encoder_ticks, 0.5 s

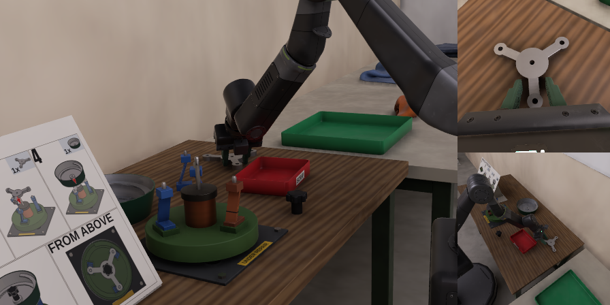R joints 23 56 82 -66 24 -83, 645 -374 17, 29 -54 -79, -88 -47 0, 40. Torso joints 418. Base. Camera 174 1063 465, 31 -91 -27, -95 -31 -6
2314,2690,2980,1295,2326,1099,40,418,0,0,2048

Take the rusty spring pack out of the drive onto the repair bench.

2281,2613,3026,1365,2365,1104,40,418,0,0,2048
